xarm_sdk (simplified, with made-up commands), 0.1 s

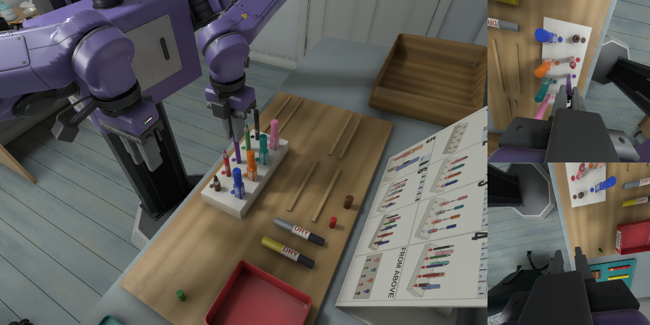R 375 -179 226, 0 0 -100, 98 20 0, 25. L 393 26 148, 0 0 -100, -98 -20 0, 12. Base. Camera 773 -312 610, -49 46 -74, 74 67 -7
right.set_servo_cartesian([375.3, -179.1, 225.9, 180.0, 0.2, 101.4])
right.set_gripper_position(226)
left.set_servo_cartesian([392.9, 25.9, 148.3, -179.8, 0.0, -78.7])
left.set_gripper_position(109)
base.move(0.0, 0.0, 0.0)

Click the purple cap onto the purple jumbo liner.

right.set_servo_cartesian([375.2, -179.1, 225.7, 180.0, 0.3, 101.3])
left.set_servo_cartesian([393.1, 25.8, 147.3, -179.8, 0.0, -78.7])
left.set_gripper_position(0)
base.move(0.1, 0.0, 0.0)
